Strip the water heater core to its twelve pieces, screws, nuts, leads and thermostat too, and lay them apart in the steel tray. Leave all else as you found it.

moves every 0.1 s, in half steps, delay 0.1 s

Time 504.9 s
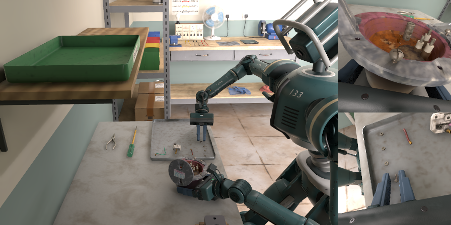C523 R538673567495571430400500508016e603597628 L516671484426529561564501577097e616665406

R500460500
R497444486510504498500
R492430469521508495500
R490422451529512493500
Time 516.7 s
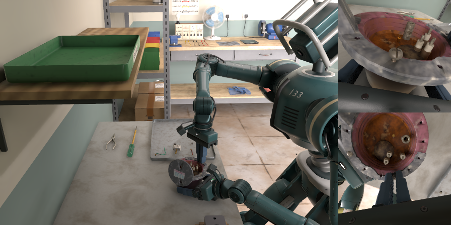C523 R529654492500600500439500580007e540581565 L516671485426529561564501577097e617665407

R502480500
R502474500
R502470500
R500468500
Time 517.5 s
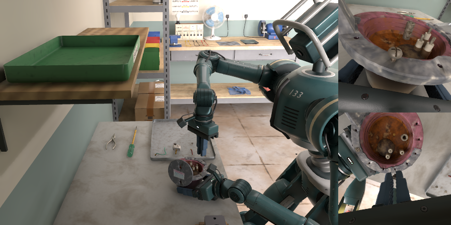C523 R529646492500600500439500580007e540577566 L516671485426529561564500577097e617665407

hold
R500500502
R500500516497496503500
R503498536491490506500
R504494559485486508500
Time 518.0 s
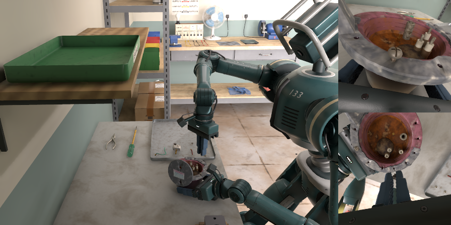C523 R529646493499600499438500579007e541577568 L516671485426529561564500577097e617665407

R507492577482480509500
R509492593480476511500e559512629
R509492603479474514500e582520638
R510496605475472515500e607530640
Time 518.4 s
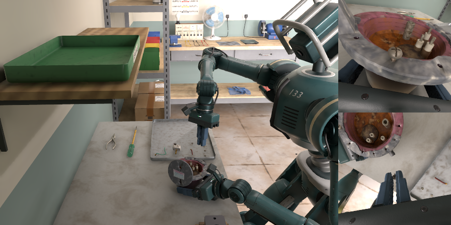C523 R531645510493599485428505569007e550579591 L516671485426529561564500577097e617665407

R510504605472470513500
R510512605474470513500
R510522605477472514500
R511530602479474514500
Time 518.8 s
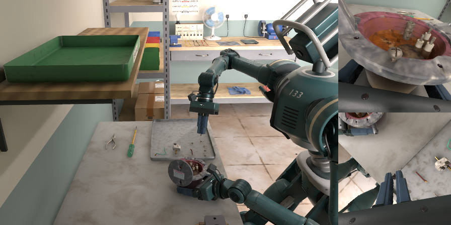C523 R533645533488592464414509549007e576588619 L516671485426529561564500577097e617665407

R509536601478474512500
R509538601476474512500
R510540598477474514500
R509540593479474514500
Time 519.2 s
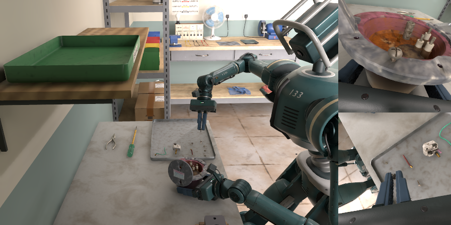C523 R535653556489583445405507530007e603595628 L516671485426529561564500577097e617665407

R509540584481474513500
R507544568484478512500
R504548550488484509500
R503548528
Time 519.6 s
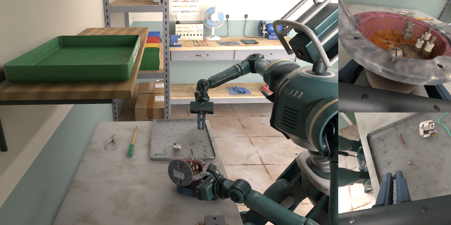C523 R537662575492573432401501513007e610596629 L516671485426529561564500577097e617665407

R501546512
R500536502500498500500
R500522500
R500510500
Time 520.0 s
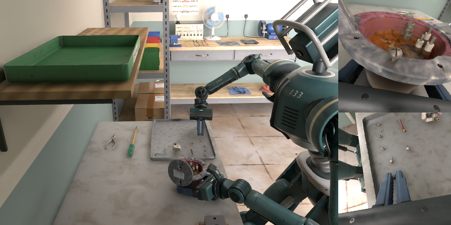C523 R538672578494571429400500508007e606597629 L516671485426529561564500577097e617665407

hold
hold
hold
R500500500
R500500500500500500510
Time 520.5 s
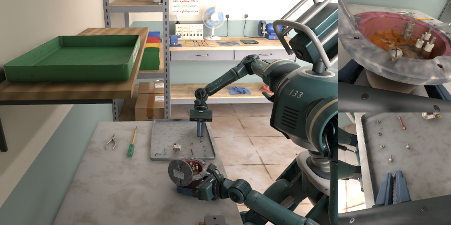C523 R538673578494571429400500508007e606597629 L516671485426529561564500577097e617665407

R500500500500500500509
hold
hold
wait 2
R500480500
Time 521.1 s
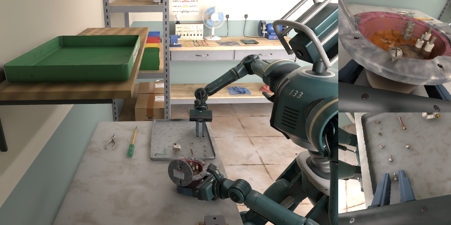C523 R538673579494571429400500508016e605597629 L516671485426529561564500577097e617665407

R501458498502502500500
R499442478507510496500
R494432452515516492500
R493426432520520489500
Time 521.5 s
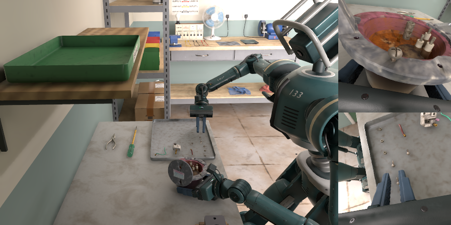C523 R538665576493572431401501512016e609596629 L516671485426529561564500577097e617665407

R492426419522524488500
R492432409524526488500
R490442403523526486500e419484487 Le500498500
R489456398523526486500
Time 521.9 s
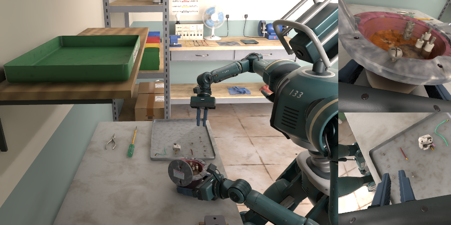C523 R535649559489583446404506529016e605595629 L516671485426529561564500577097e616665407

R490466393522524488500
R490478387520524489500
R490484385518524489500
R490488385518522489500e372454400
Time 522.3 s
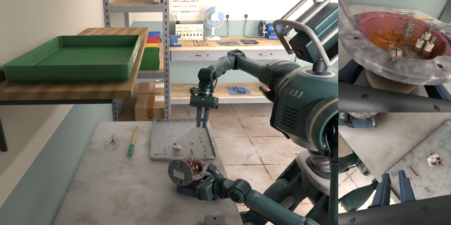C523 R533641535488592464412507547016e578588620 L516671485426529561564500577097e617665407

R490490385520522489500e381450377
R490492385522524488500e396456363
R490490385522524488500e414466355
R490490387520522489500e436470353
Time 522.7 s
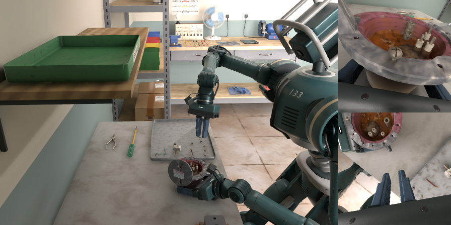C523 R530639506492598483423505564016e547576585 L516671485426529561564500577097e617665407

R491494391518520489500
R494500401516518492500
R495508413513516493500
R495514429507510496500
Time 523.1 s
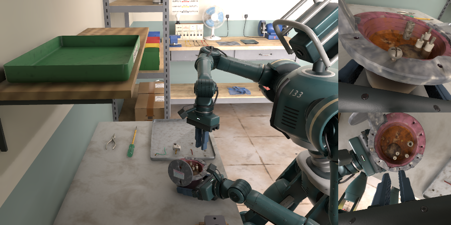C523 R528638486498600496433501574016e541573562 L516671485426529561564500577097e617665407

R495518446
R497518462
R498514474
R499508486
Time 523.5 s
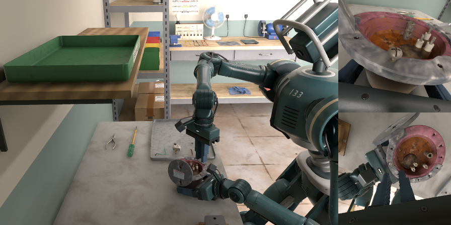C523 R527641473500600500437500577016e540576547 L516671485426529561564500577097e617665407

hold
R500500500500500500500
hold
R500502500
R500516500
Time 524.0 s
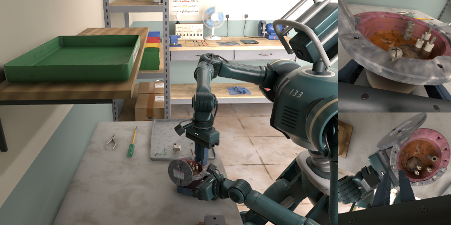C523 R527643471500600500437500577016e540577545 L516671485426529561564500577097e617665407

R500532502
R500540502
R499540502500502500500
R500530500
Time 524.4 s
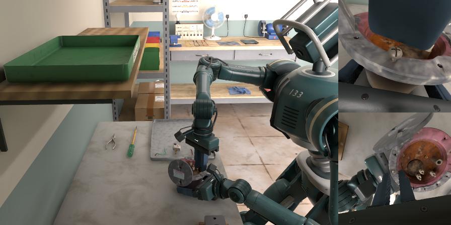C523 R527651471500600500437500578016e539581545 L516671485426529561564500577097e617665407

R500520500
R500510500
hold
hold
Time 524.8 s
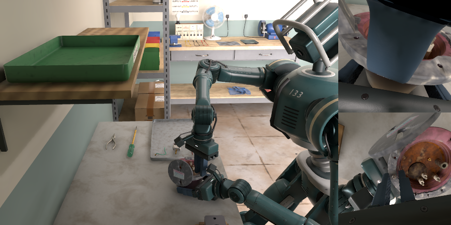C523 R527653471500600500437500578016e539582545 L516671485426529561564500577097e617665407

R500500500500500500484
hold
hold
hold
hold
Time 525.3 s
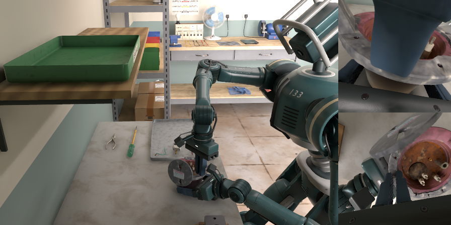C523 R527653471500600500437500578007e539582545 L516671485426530561564500577097e617665407

hold
R500490500
R500480500
R502474500
R503470497
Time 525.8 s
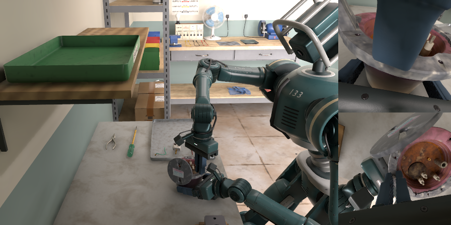C523 R526651472500600500437500578007e539581545 L516670485426529561564501577097e617665407

R503468497
R500478500
R500488500
hold
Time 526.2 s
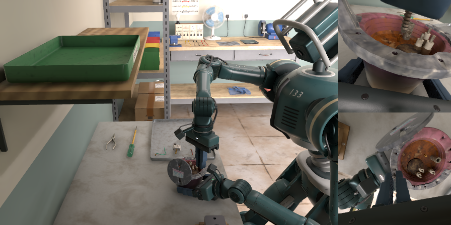C523 R527646471500600500437500578007e539579545 L516671485426529561564500577097e617665407

hold
hold
R500498518496496501500
R500498539493492504500
R497494563489488505500
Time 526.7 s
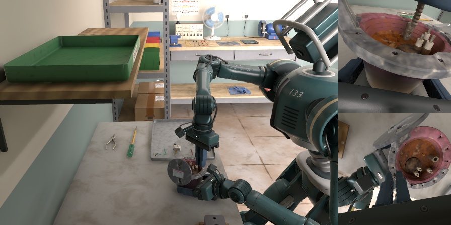C523 R527646474499600498436501577007e539578547 L516671485426529561564500577097e617665407

R498494581485482508500
R500492597482480509500e523498634
R502492607480478509500e540502645
R501492611478476512500
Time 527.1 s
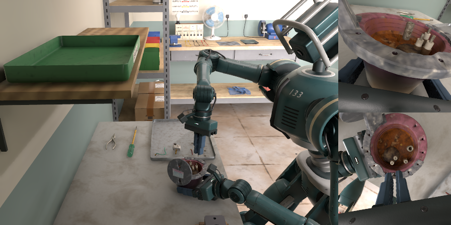C523 R526644493494599485426505567007e541578571 L516671485426529561564500577097e617665407

R499496610478476512500
R499504610478476512500
R501512609478476512500
R501520609478476512500
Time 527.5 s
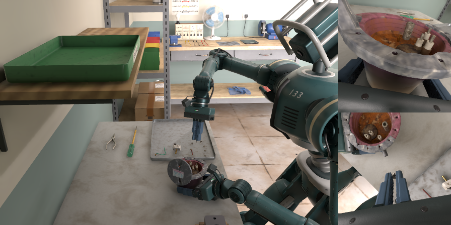C523 R526644518489594466414508550007e557584603 L516671485426529561564500577097e617665407

R500526607480478511500e612534583
R502532605480478511500
R499534603480478511500
R500536605480478511500
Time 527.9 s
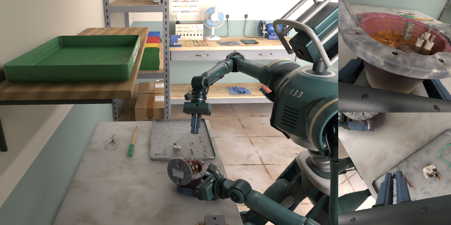C523 R527650541489586450406507534007e582592622 L516671485426529561564500577097e617665407

R502534605480476511500
R500534599480478511500
R500536591482480511500
R500542574486482510500
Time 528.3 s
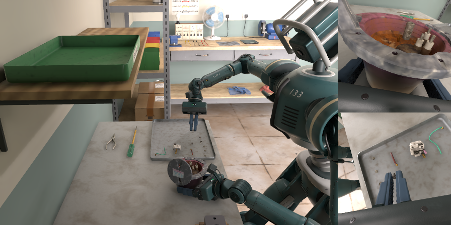C523 R527659566492575434401503516007e599596628 L516671485426529561564500577097e617665407

R500546556487484507500
R500548531
R501546512
R501536504500500502500
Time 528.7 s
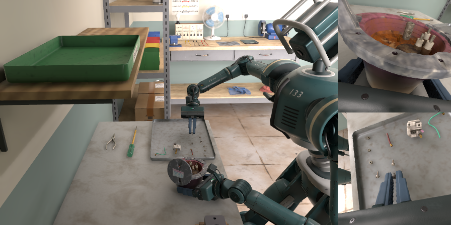C523 R527668575494571429400501509007e598598627 L516671485426529561564500577097e617665407

R500524502
R500512500
hold
hold
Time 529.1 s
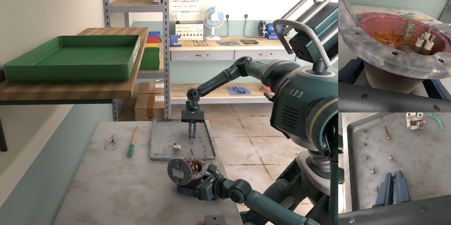C523 R527673575494571430400500509007e596599627 L516671485426529561564500577097e617665407

hold
hold
hold
R500498500
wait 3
R500500500500500500510
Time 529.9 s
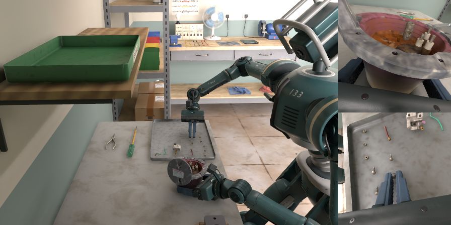C523 R527673575494571430400500509007e596599627 L516671485426529561564500577097e617665407

R500500500500500500509
hold
hold
hold
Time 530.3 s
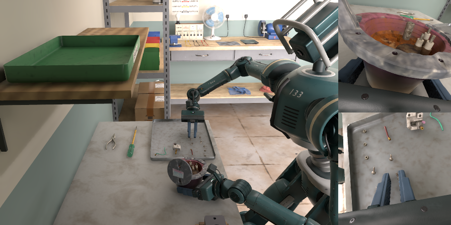C523 R527673575494571430400500509016e596599627 L516671485426529561564500577097e617665407

hold
hold
R500480502500500500515
R502460500502500500500
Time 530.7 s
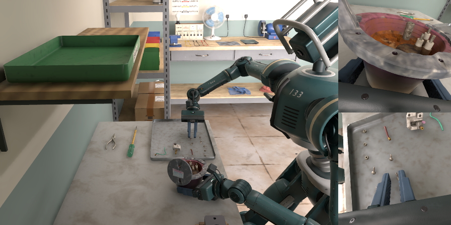C523 R527672575494571430400500509017e596599627 L516671485426529561564500577097e617665407

R501446481509504496500
R501436456515510494500
R501428438521514493500
R502424427525516492500
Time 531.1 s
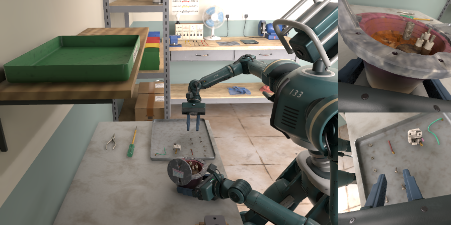C523 R527659568493576436401502514031e600596628 L516671485426529561564500577097e617665407

R502430417524518490500e458482490 Le500500498
R502442409526518489500
R502454401526518489500
R503466396522518490500
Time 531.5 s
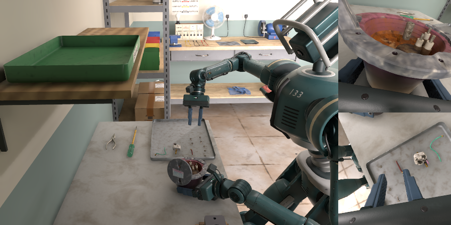C523 R527645549491588454404505527031e591593626 L516671485426529561564500577097e617665407

R502476394520516491500
R502484392520514491500e388458423
R501488390521516493500e389456402
R501490390523516492500e398456389
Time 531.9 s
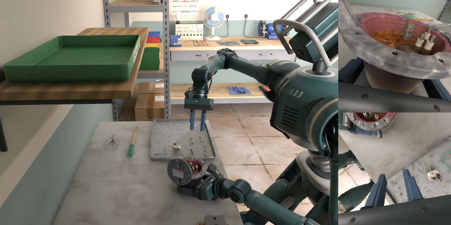C523 R528639522493596472409505540031e561583607 L516671485426529561564500577097e617665407

R503490388522516490500
R503490388523516492500
R504494392521514493500
R505498396519514493500
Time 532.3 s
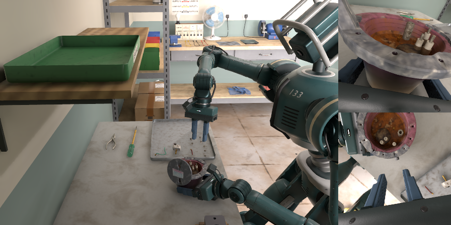C523 R528637498497599490414503551031e544575577 L516671485426529561564500577097e616665407

R504506408515512494500
R503516421513508495500
R501526440
R500528452
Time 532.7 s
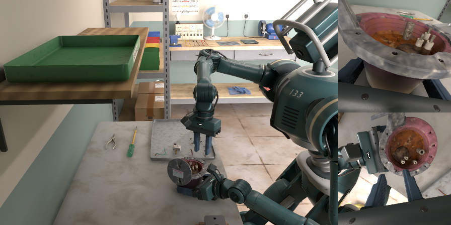C523 R529641480501600500418500557031e540576554 L516671485426529561564500577097e616665407

R500526469
R501520479
R500510490
hold
